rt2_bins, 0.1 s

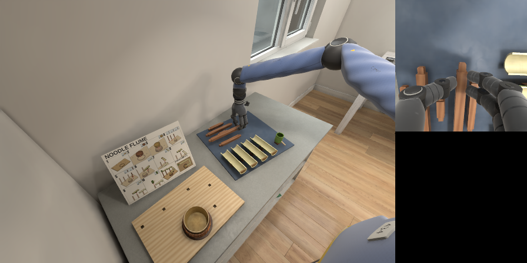R 841 -457 855, -11 2 -99, -98 16 11, 15, tips 0 -18 176, 15 19 178, -15 19 178. Base. Camera 279 275 1678, 59 -41 -69, -62 -78 -7

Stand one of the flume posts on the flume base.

0 122 139 138 133 128 115 254 128 128 128 128 128 128 128 128 128 128 128 128
